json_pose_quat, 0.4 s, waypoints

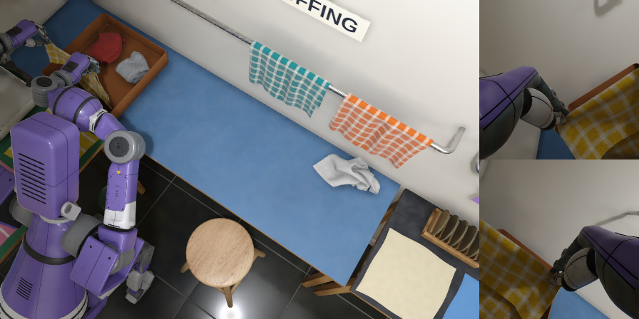R 568 231 1011, 43 3 -90, 90 8 43, 0, tips 15 39 125, 21 50 126, 3 48 126, -12 47 121. L 585 432 1012, 43 -3 -90, -90 8 -43, 0, tips 13 -41 124, 21 -49 125, 2 -50 126, -13 -47 122. Base. Camera 159 -567 2126, 31 17 -93, 49 -87 1
{"right": {"position": [0.568, 0.231, 1.011], "rotation": [0.152, 0.661, 0.718, 0.159], "gripper": 0.000, "thumb": [0.015, 0.039, 0.125], "index": [0.021, 0.050, 0.126], "middle": [0.003, 0.048, 0.126], "ring": [-0.012, 0.047, 0.121]}, "left": {"position": [0.585, 0.432, 1.012], "rotation": [0.152, -0.659, 0.719, -0.161], "gripper": 0.000, "thumb": [0.013, -0.041, 0.124], "index": [0.021, -0.049, 0.125], "middle": [0.002, -0.050, 0.126], "ring": [-0.013, -0.047, 0.122]}, "base": [0.000, 0.000, 0.000]}

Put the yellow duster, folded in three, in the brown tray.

{"right": {"position": [0.679, 0.221, 0.909], "rotation": [0.133, 0.664, 0.722, 0.142], "thumb": [0.020, 0.077, 0.103], "index": [0.018, 0.026, 0.113], "middle": [0.006, 0.035, 0.118]}, "left": {"position": [0.695, 0.422, 0.910], "rotation": [0.129, -0.665, 0.722, -0.141], "gripper": 0.001, "thumb": [0.021, -0.078, 0.103], "index": [0.018, -0.026, 0.113], "middle": [0.006, -0.035, 0.118]}}
